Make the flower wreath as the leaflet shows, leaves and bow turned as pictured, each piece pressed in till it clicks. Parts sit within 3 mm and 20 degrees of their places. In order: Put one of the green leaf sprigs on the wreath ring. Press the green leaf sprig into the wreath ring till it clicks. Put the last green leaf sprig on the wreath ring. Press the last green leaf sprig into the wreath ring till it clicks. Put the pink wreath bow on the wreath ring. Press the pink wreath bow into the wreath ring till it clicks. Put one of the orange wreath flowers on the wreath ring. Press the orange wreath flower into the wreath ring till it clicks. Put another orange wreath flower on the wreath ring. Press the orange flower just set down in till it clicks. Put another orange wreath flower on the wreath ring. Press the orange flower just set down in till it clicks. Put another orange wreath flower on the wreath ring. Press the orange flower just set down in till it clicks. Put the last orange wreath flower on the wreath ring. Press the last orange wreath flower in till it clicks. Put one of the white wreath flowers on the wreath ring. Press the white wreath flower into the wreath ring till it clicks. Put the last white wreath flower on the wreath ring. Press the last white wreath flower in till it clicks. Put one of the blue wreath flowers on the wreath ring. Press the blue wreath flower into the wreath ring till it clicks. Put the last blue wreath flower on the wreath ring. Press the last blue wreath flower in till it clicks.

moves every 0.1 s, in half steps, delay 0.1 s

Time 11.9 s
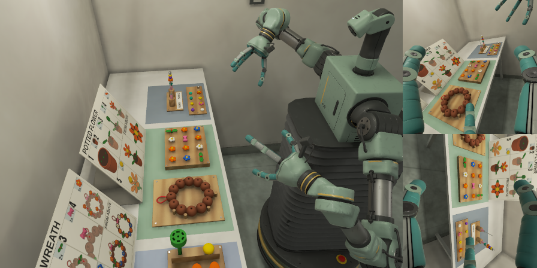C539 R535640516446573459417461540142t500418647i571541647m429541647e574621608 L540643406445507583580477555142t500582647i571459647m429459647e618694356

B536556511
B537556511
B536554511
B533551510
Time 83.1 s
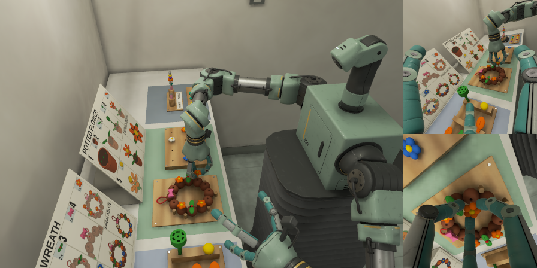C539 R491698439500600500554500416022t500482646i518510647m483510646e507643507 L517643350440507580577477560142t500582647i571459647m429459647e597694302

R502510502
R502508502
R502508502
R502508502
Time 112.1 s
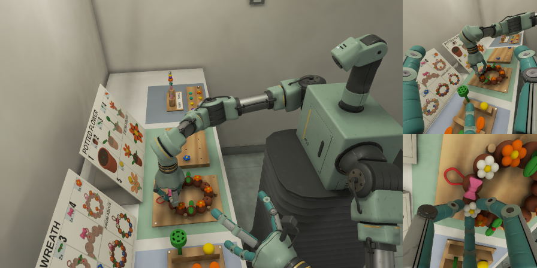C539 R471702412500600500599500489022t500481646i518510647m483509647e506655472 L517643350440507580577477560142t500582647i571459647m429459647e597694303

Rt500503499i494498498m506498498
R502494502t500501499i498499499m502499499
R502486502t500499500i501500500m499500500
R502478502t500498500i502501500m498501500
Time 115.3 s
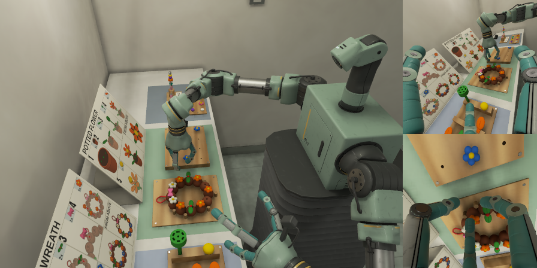C539 R476696452500600500572500430038t500473646i524513647m476514646e509647513 L517643350440507580577477560142t500582647i571459647m429459647e597694303

R515498569500540500500
R515502565500538498500
R512514556500532500500
R510528544500522500500
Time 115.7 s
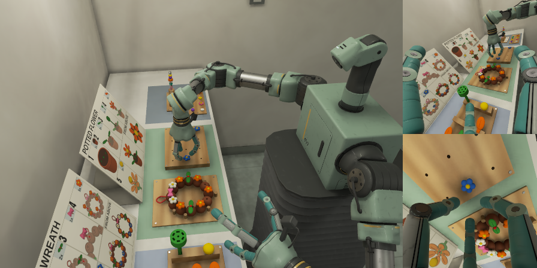C539 R478697464500600500551500414038t500473646i524513647m476514646e513645525 L517643350440507580577477560142t500582647i571459647m429459647e597694303

R506540527500512500500
R504544513
R503540505
R502530502e502532498
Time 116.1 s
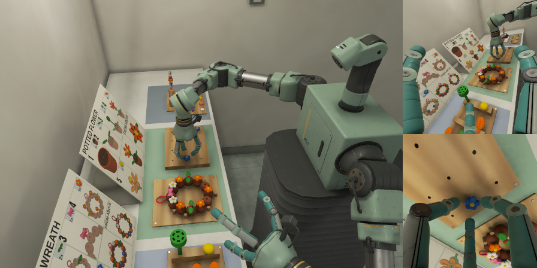C539 R480703470500600500542500409038t500473646i524513647m476514646e516649530 L517643350440507580577477560142t500582647i571459647m429459647e597694303

R502516500
hold
hold
hold
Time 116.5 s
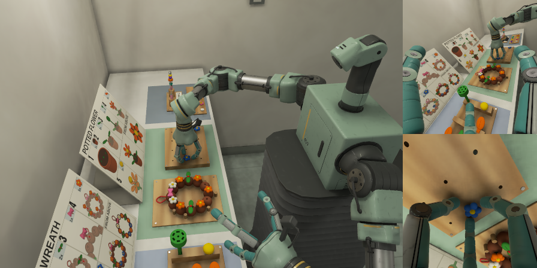C539 R480708470500600500542500409038t500473646i524513647m476514646e517653530 L517643350440507580577477560142t500582647i571459647m429459647e597694303

R502500500t500504500i496498500m503498500
R504502501i495498500m504498500
Rt500504500i495498500m504498500
R502502502t500504500i495497500m504497500
Rt500504500i495497500m504497500
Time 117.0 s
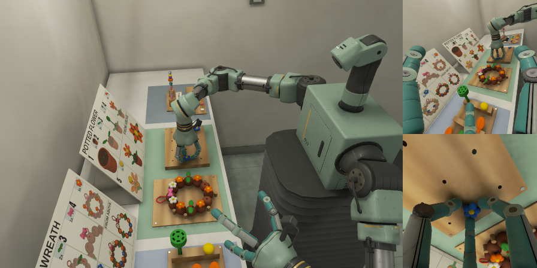C539 R480708470500600500542500409030t500477646i520511647m480512647e517653530 L517643350440507580577477560142t500582647i571459647m429459647e597694303

Rt500504500i495497500m504497500
Rt500504500i499500500m501500500
R502500502t500502499i496498498m504498498
R502496502t500504497i492496496m507496496
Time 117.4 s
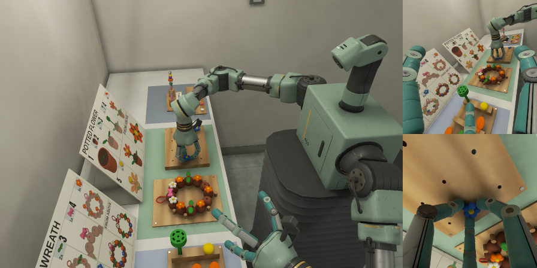C539 R480708470500600500542500409025t500481647i518510647m482510647e517653530 L517643350440507580577477560142t500582647i571459647m429459647e597694303

R502488502t500503498
R502476502
R502468502m506498498
R502458502i494497498
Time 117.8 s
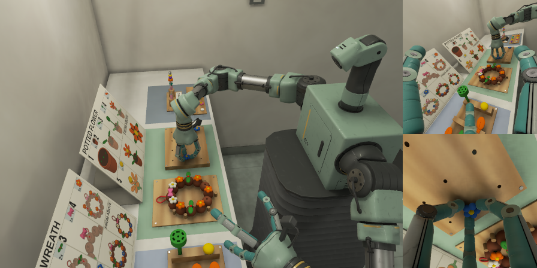C539 R480706470500600500542500409023t500481646i517509646m482509646e516650530 L517643350440507580577477560142t500582647i571459647m429459647e597694303

R502448498500502500500
R506444487500508500500
R512446473500514500500
R517464464500524500500
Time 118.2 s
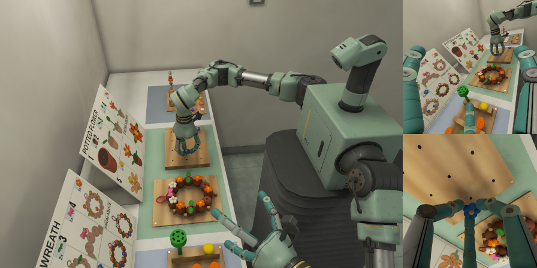C539 R480697468500600500539500408023t500481646i517509647m482510646e515643529 L517643350440507580577477560142t500582647i571459647m429459647e597694303

R520480460500534500500
R522494457500540498500
R523496453500542500500
R523498449500540500500
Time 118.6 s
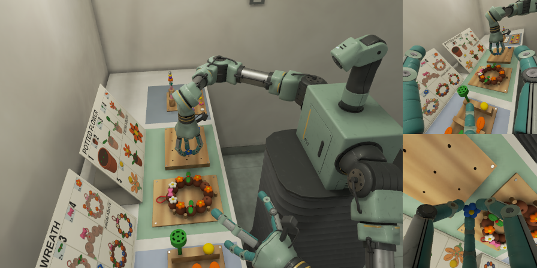C539 R484693460500600500518500402023t500481646i517509647m482510646e513638523 L517643350440507580577477560142t500582647i571459647m429459647e597694303

R523498447500540500500
R523498447498540500500
R523498449498542500500
R523498449498540500500e486486454
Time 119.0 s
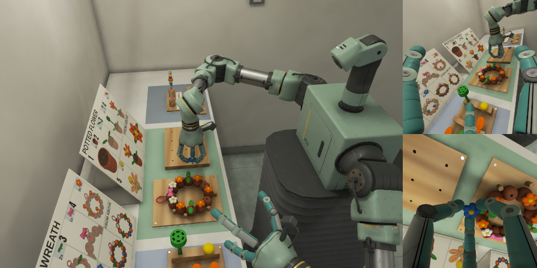C539 R488693450500600500491500400023t500481646i517509647m482510646e510634516 L517643350440507580577477560142t500582647i571459647m429459647e597694303

R523498449500540500500e486488452
R523496447500540500500
R523496449500542500500i493498497
R523498449498542500500
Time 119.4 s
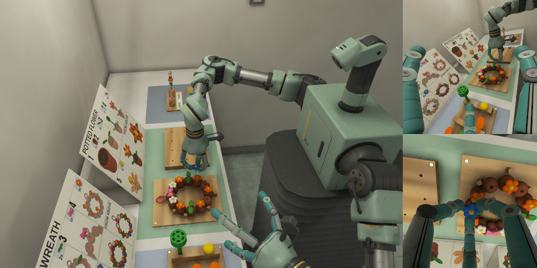C539 R492694440500600500465500406023t500481646i517509647m482510646e508630507 L517643350440507580577477560142t500582647i571459647m429459647e597694302

R523498449498540500500
R525498449498540500500
R525496449500540500500
R523498447500540500500
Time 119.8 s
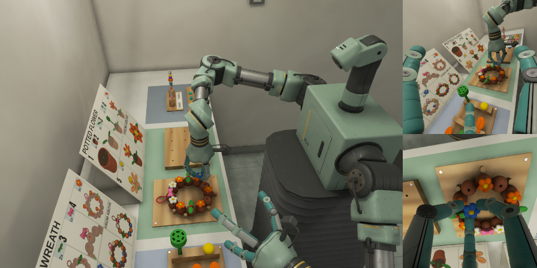C539 R495694431501600500444500417023t500481646i517510646m482510646e507627500 L517643350440507580577477560142t500582647i571459647m429459647e597694302

R523498449500540500500
R520498456500542502500
R517500466500538502500
R514510474498526500500
